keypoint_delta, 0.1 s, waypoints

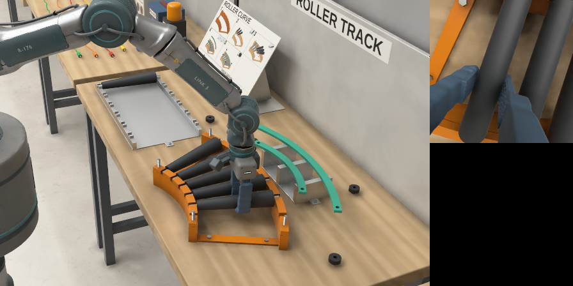R 84 943 1255, -1 100 0, -23 0 97, 35. Base. Camera 1838, 1 52 85, 100 -3 0

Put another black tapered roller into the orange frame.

R501501500502500487494499512
